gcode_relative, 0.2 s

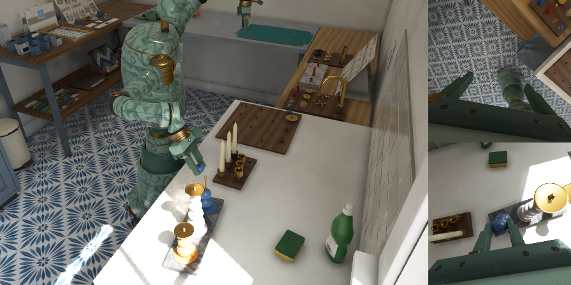R 232 -775 196, 45 -22 -87, -43 -90 1, 33. L 481 307 314, 1 0 -100, 0 -100 0, 110. Base. Camera 254 -1670 945, 2 81 -59, 100 -3 1

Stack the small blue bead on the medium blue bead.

T1 G91 G1 X11.6 Y-6.2 Z-2.9 A0.0 B0.0 C0.0 S30.4
